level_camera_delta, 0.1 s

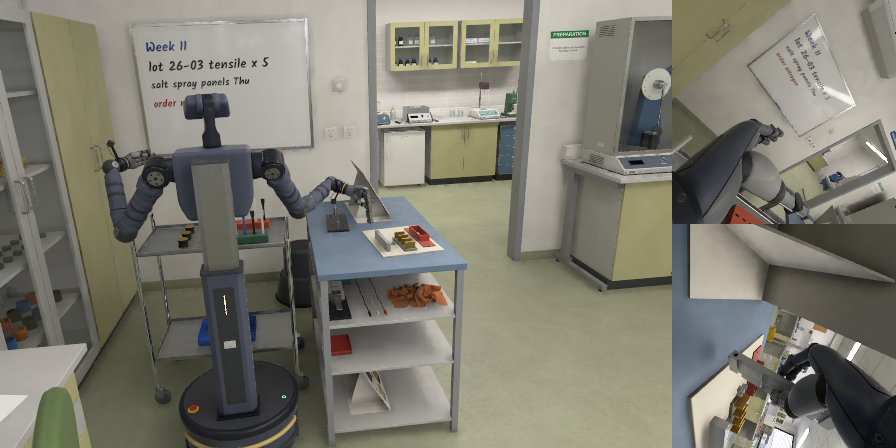R 130 684 2403, 47 41 -78, 86 0 51, 10, tips 19 34 124, 23 60 125, 7 57 125, -10 43 56, -22 41 51. L -894 381 2374, 86 -8 50, 50 -4 -87, 96, tips 15 12 123, 21 -106 124, 4 -106 125, -13 -107 122, -28 -104 102. Base. Camera 1661, -1 31 95, 100 4 0

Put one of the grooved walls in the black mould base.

R498486502503501501490t499525490i498487495m499488494r499500499l501500501 L499500499500500500500 B500500500
